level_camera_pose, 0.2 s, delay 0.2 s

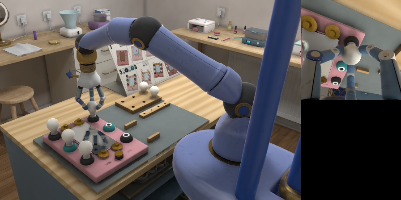R -228 587 1087, 1 100 0, 80 -1 60, 37, tips 0 -25 146, 23 13 146, -24 13 145. Base. Camera 696, 0 46 89, 100 -1 0
R443647522501600500580499560037t500500500i500500500m500500500 B500500500

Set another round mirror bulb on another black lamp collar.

R443647522501600500596499472022t500508497i489496496m509494496
